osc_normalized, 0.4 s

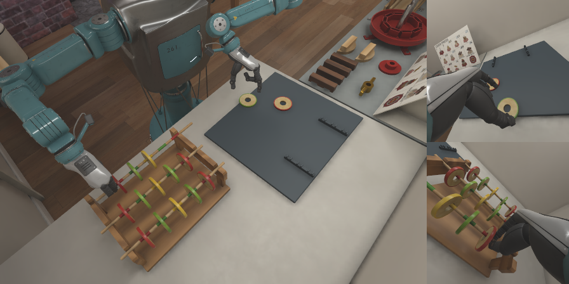R 551 -491 104, 0 0 -100, 99 13 0, 0, tips 16 36 125, 17 54 126, 6 45 67. L 497 48 82, 20 -18 -96, -83 -56 -6, 52, tips 15 -1 124, 15 -93 125, 7 -43 74. Base. Camera 979 -421 742, -47 30 -83, 62 78 -7

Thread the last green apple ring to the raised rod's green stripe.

[0.000, 0.000, 0.000, 0.000, 0.000, 0.000, 1.00, 0.000, 0.000, 0.000, 0.000, 0.000, 0.000, 0.000, 0.000, 0.000, -0.007, 0.062, -0.175, 0.149, 0.037, 0.128, -0.09, 0.000, 0.000, 0.000, 0.000, 0.000, 0.000, 0.000, 0.000, 0.000, 0.000, 0.000, 0.000]
